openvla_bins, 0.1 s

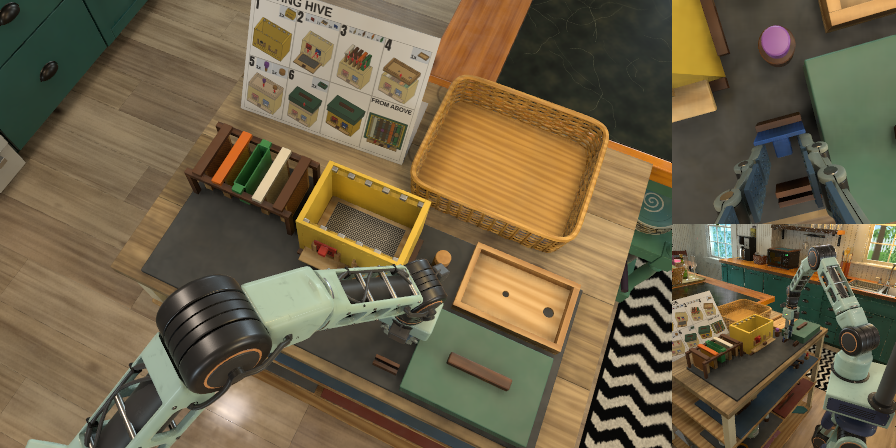R 124 205 1075, 2 40 92, 90 39 -19, 32. Base. Camera 1131, 0 -42 -91

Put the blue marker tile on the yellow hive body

128 129 130 128 128 128 59 128 128 128
